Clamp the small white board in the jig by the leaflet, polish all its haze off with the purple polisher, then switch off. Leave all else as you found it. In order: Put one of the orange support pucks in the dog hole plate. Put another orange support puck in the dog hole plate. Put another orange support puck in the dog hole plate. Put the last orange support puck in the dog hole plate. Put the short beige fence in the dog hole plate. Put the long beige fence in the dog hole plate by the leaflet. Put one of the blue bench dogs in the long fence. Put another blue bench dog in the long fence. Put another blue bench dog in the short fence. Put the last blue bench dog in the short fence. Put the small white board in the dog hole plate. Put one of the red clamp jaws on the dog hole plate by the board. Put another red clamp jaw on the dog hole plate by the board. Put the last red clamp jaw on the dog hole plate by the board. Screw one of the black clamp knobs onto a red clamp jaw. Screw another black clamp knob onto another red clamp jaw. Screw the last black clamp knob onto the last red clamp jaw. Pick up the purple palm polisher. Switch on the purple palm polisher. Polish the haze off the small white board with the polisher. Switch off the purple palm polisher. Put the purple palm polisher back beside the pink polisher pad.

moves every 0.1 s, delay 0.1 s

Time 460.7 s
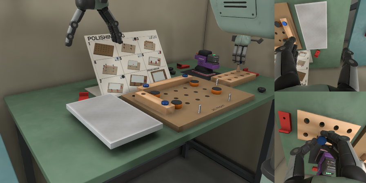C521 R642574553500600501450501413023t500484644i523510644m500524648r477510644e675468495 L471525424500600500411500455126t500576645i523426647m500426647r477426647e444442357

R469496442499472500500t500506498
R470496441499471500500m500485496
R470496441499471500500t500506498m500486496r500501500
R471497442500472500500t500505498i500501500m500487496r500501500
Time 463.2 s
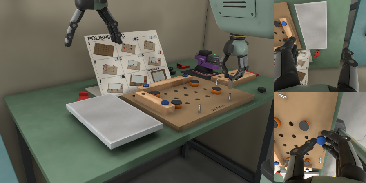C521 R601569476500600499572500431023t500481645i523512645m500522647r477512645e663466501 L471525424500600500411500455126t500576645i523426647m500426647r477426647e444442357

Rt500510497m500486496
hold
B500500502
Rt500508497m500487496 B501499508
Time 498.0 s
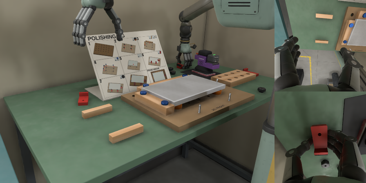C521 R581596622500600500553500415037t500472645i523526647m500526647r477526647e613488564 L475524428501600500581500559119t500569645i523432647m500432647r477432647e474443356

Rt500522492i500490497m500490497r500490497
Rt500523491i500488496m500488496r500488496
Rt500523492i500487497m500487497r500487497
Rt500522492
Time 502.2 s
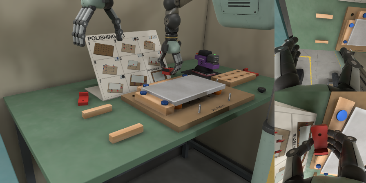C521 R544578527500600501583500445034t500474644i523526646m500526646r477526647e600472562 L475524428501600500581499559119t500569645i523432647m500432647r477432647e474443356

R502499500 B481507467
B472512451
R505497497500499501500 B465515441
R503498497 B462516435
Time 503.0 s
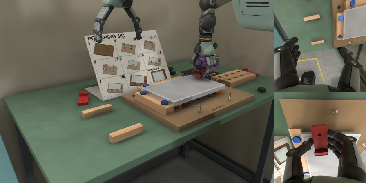C521 R587578514499600501564501423034t500474644i523526646m500526646r477526647e652472528 L490524440500600500595500532119t500569645i523432647m500432647r477432647e467442372

B490504481
hold
hold
hold
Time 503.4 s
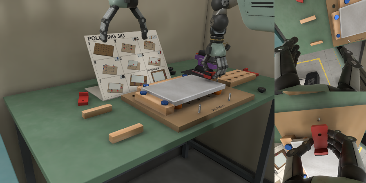C521 R592578511500600500560501420034t500474644i523526646m500526646r477526647e656472524 L492524442501600500596499527119t500569645i523432647m500432647r477432647e467442375

hold
Rt500521493i500487496m500486496r500487496
hold
hold
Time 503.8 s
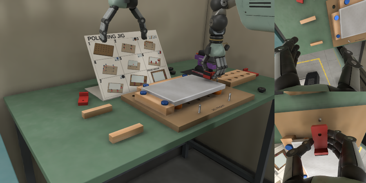C521 R592578511500600500560501420034t500474644i523526646m500526646r477526646e657472524 L493524442501600500596499527119t500569645i523432647m500432647r477432647e467443374

hold
R502500501
R508501504499500499500
R515502507
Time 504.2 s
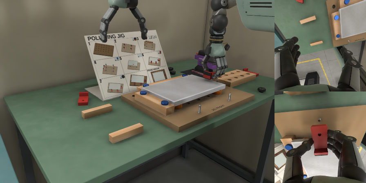C521 R593578511500600500560500420034t500473644i523526646m500525646r477525646e657472524 L492524442501600500596499527119t500569645i523432647m500432647r477432647e467443374

R516504508499500499500
R512505506
R507505504
R503505502
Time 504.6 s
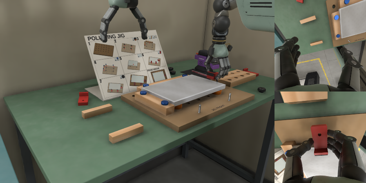C521 R598580514501600499560498420034t500473644i523525646m500525646r477525646e661473524 L493524442501600500596499527119t500569645i523432647m500432647r477432647e467443374

R501504500
hold
hold
hold
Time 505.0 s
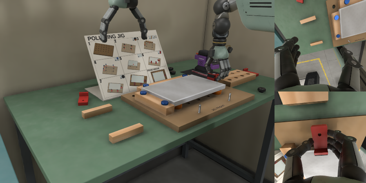C521 R599582515501600499560498420034t500473644i523525646m500525646r477525646e661473524 L493524442501600500596499527119t500569645i523432647m500432647r477432647e467443374

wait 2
R501501500
R501504500
R501505499500500499500
R501505499
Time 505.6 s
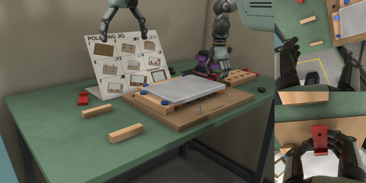C521 R598583515501600499560498420034t500473644i523525646m500525646r477525646e660474524 L493524442501600500596499527119t500569645i523432647m500432647r477432647e467443374

R501505499
R501505499
R501505499
R501505499
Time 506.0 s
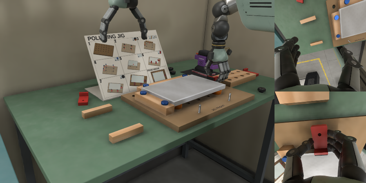C521 R598586515502600499560498420034t500473644i523525646m500525646r477525646e660476524 L493524442501600500596499527119t500569645i523432647m500432647r477432647e467443374

R501505499
R501505499
R501505499
R501505499
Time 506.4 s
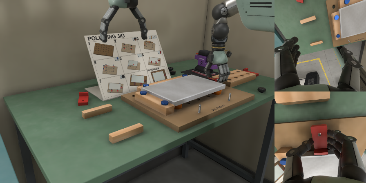C521 R598588515502600499560498420034t500473644i523525646m500525646r477525646e659477524 L493524442501600500596499527119t500569645i523432647m500432647r477432647e467443374

R501505499
R501504499
R501504499
R501505498
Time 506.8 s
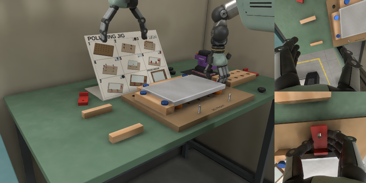C521 R598590515502600499560498420034t500473645i523525646m500525646r477525646e659479524 L493524442501600500596499527119t500569645i523432647m500432647r477432647e467443374

R501504498
R501499499
hold
hold
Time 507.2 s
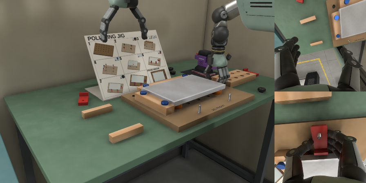C521 R598591515502600499560498420034t500473645i523525646m500525646r477525646e659479524 L493524442501600500596499527119t500569645i523432647m500432647r477432647e467443374

hold
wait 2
Rt500516496i500491498m500491498r500491498
Rt500505499i500498499m500497499r500497499
Rt500499500i500501500m500501500r500501500
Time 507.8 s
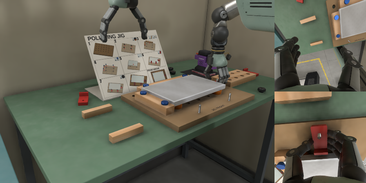C521 R598591515502600499560498420035t500473645i523525646m500525646r477525646e659479524 L493524442501600500596499527119t500569645i523432647m500432647r477432647e467443374

R501500499
Ri500501500m500501500r500501500
Rt500499500i500501500m500501500r500501500
Rt500497500i500504500m500504500r500503500
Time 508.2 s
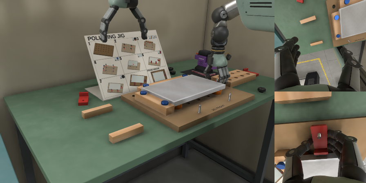C521 R598591515502600499560498420038t500471645i523527646m500527646r477527646e659479524 L493524442501600500596499527119t500569645i523432647m500432647r477432647e467443374

Rt500492500i500507500m500507500r500508500
Rt500490500i500507500m500507500
Rt500490500
Rt500492500
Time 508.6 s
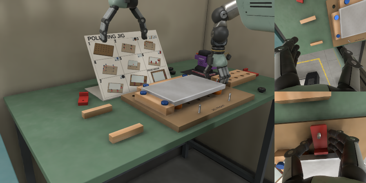C521 R598591515502600499560498420050t500465645i523533646m500533646r477533646e659479524 L493524442501600500596499527119t500569645i523432647m500432647r477432647e467443374

hold
R502496500t500495500i500502500m500502500r500501500
R504480501500501500500t500497500r500501500
R510469507500505500500t500501500
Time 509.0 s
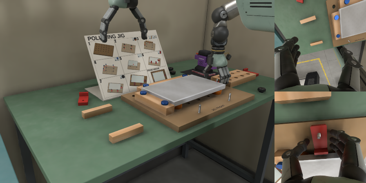C521 R599588515502600499559498420059t500458645i523535646m500535646r477535646e660477524 L493524442501600500596499527119t500569645i523432647m500432647r477432647e467443374

R527476523500516500500t500503500
R544490537500525500500t500504500
R551498544500529501500
R551499544500530501500e539497490
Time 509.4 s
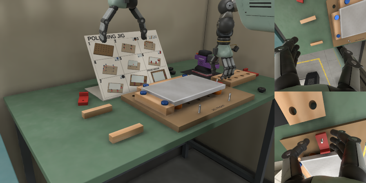C521 R614581529501600498531498405057t500461645i523536646m500536646r477535646e677474521 L493524442501600500596499527119t500569645i523432647m500432647r477432647e467443374

R551498544501530500500e533496490
R550498544501530500500e528497490
R549498543501530500500
R549497543501529500500
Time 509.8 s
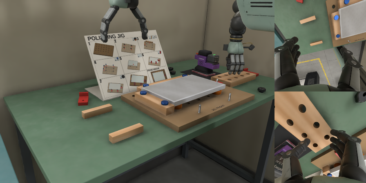C521 R636581548501600499486499401056t500462645i523536646m500536646r477535646e691472516 L493524442501600500596499527119t500569645i523432647m500432647r477432647e467442374

R550498543500529500500
R550498543501529500500
R549498543501529500500
R547498540501528500500
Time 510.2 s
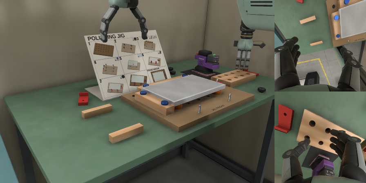C521 R655581565500600499450499413056t500462645i523536646m500536646r477535646e695474514 L493524442501600500596499527119t500569645i523432647m500432647r477432647e467442374

R540497535501525500500
R532498528501520500500
R523501520501514500500
R515503512501509500500
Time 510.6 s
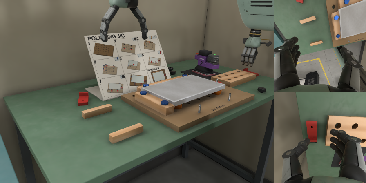C521 R671580580499600499424499435056t500462645i523536646m500536646r477535646e691476516 L493524442500600500596500527119t500569645i523432647m500432647r477432647e467442374

R508502506
R503500502500502499500
hold
hold
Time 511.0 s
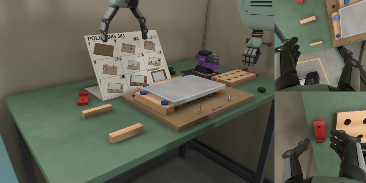C521 R674581582500600499420500441056t500462645i523536646m500536646r477535646e689477517 L493524442500600500596500527119t500569645i523432647m500432647r477432647e467442374

hold
hold
R500498499
R499498498
hold
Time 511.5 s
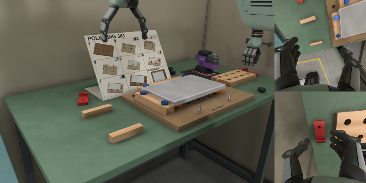C521 R674581582500600500420500440056t500462645i523536646m500536646r477535646e689477517 L493524442501600500596500527119t500569645i523432647m500432647r477432647e467442374

hold
R500500499
R501510499501499500500
R503520499
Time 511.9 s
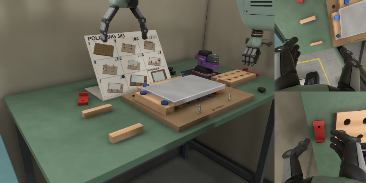C521 R674583582500600500420500440056t500462645i523536646m500536646r477535646e689478517 L493524442501600500596500527119t500569645i523432647m500432647r477432647e467442374

R503524499
R501522500
R501518499
R500515498
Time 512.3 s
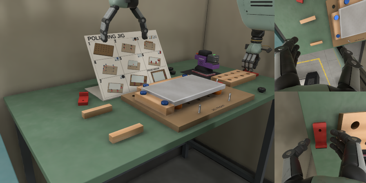C521 R675593582500600500420500440056t500462645i523536646m500536646r477535646e685484517 L493524442501600500596500527119t500569645i523432647m500432647r477432647e467442374

R500510498
R501508499
hold
R500501498
